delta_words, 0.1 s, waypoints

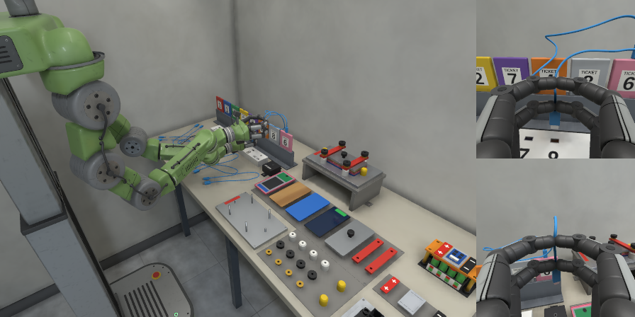R 84 504 1041, 90 -5 42, 42 2 -91, 0, tips 19 -7 130, 18 6 131, -18 7 131, -18 -8 131. L 39 632 1201, 78 -5 63, 63 2 -78, 0, tips 18 6 131, 18 -4 131, -18 -8 131, -18 7 131. Base. Camera 1557, -3 54 84, 100 5 0

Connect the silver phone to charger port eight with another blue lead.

R right 0 tipaway 0t500503498i500493496m500494497r500506497 L right 1 down 9 away 1 tipaway 0t500492494i500513492m500513492r500487492 B500501500
